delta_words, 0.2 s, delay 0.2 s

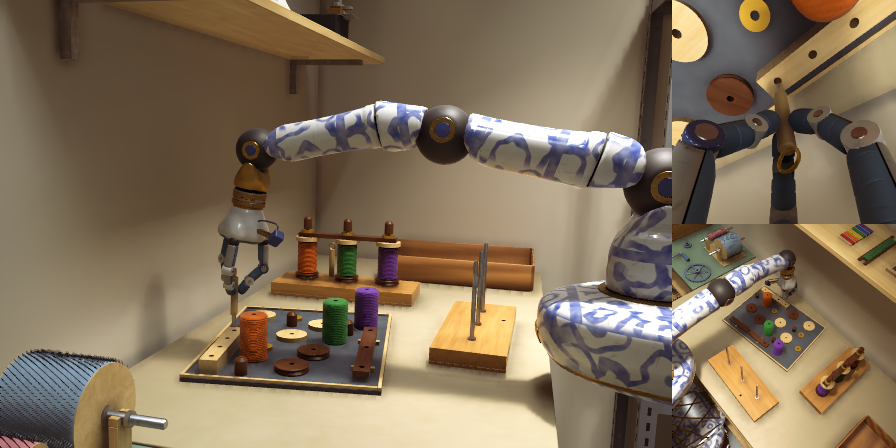R -176 294 1205, -16 99 4, -96 -14 -26, 8, tips 0 -12 146, 11 6 146, -10 5 146. Base. Camera 1189, 0 14 99, 100 -2 0

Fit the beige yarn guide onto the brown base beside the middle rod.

R right 36 up 53 away 7 tipnear 2 cw 11 close 8t500510495i487493492m513493492 B500500500
